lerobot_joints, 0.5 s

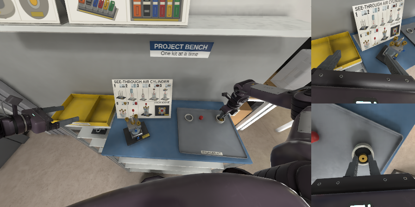R joints 88 64 -125 58 -57 18 -102, 456 -582 58, 0 1 -100, 19 -98 -1, 25. L joints 88 105 -92 121 -34 20 -107, 477 330 309, 61 -54 -58, -67 -75 0, 110. Torso joints 846. Base. Camera 132 -16 703, 64 -12 -76, -19 -98 0
{"right_j1.pos": 88.2, "right_j2.pos": 64.4, "right_j3.pos": -125.1, "right_j4.pos": 57.6, "right_j5.pos": -57.2, "right_j6.pos": 18.4, "right_j7.pos": -102.0, "right_grip.pos": 23, "left_j1.pos": 87.8, "left_j2.pos": 105.2, "left_j3.pos": -92.2, "left_j4.pos": 121.1, "left_j5.pos": -34.3, "left_j6.pos": 19.7, "left_j7.pos": -107.1, "left_grip.pos": 100, "t1.pos": 845.8, "forward.pos": 0.0, "left.pos": 0.0, "turn_left.pos": 0.0}

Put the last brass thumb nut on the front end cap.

{"right_j1.pos": 85.9, "right_j2.pos": 63.3, "right_j3.pos": -125.0, "right_j4.pos": 56.1, "right_j5.pos": -55.3, "right_j6.pos": 18.9, "right_j7.pos": -101.5, "right_grip.pos": 23, "left_j1.pos": 87.8, "left_j2.pos": 105.2, "left_j3.pos": -92.2, "left_j4.pos": 121.1, "left_j5.pos": -34.3, "left_j6.pos": 19.8, "left_j7.pos": -107.1, "left_grip.pos": 100, "t1.pos": 845.8, "forward.pos": 0.0, "left.pos": 0.0, "turn_left.pos": 0.0}
